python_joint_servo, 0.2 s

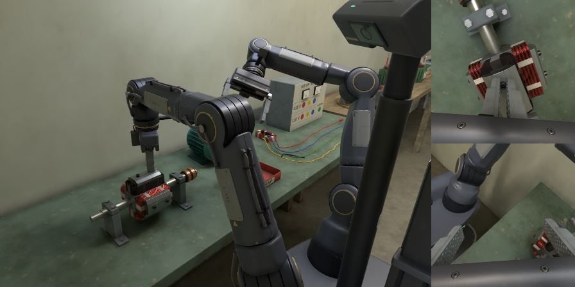R joints 10 18 44 72 24 98 75, 348 -29 330, -36 71 -60, 66 65 37, 110. L joints -38 31 -39 67 -1 89 66, 511 180 168, 0 0 -100, -89 46 0, 8. Torso joints 317. Base. Camera -183 600 599, 65 -64 -41, -70 -71 1
right.servo_j([0.183, 0.307, 0.769, 1.256, 0.414, 1.713, 1.312])
right.gripper.move(0.110)
left.servo_j([-0.666, 0.543, -0.673, 1.166, -0.024, 1.557, 1.154])
left.gripper.move(0.008)
torso.move(0.317)
base.move(0.000, 0.000, 0.000)

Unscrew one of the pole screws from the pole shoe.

right.servo_j([0.185, 0.305, 0.769, 1.260, 0.415, 1.711, 1.309])
left.servo_j([-0.733, 0.575, -0.806, 1.168, 0.052, 1.558, 1.617])
left.gripper.move(0.000)
torso.move(0.318)
